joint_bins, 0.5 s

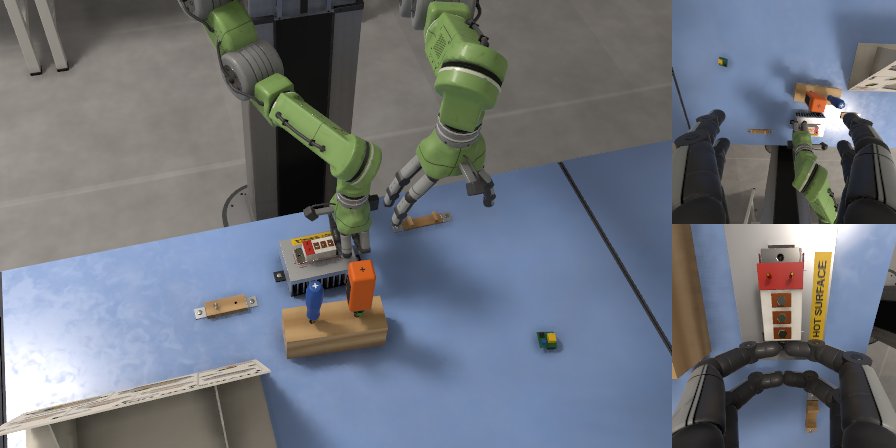R joints -24 -16 55 61 137 123 -20, 441 -40 71, 0 0 -100, -100 -1 0, 3, tips 18 -11 131, 18 9 130, -18 6 130, -18 -8 130. L joints -17 52 57 7 110 159 -143, 625 30 419, 0 0 -100, 0 -100 0, 126, tips 18 74 147, 18 -74 147, -18 -74 147, -18 74 147. Torso joints 754. Base. Camera 1252 -358 1319, -56 20 -81, 28 96 5

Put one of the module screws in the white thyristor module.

128 129 126 128 129 126 129 0 128 128 128 128 128 128 128 128 128 128 128 128 128 128 128 128 128 128 128 255 128 128 128 128 128 128 128 128 128 128 128 128 128 128 128 128
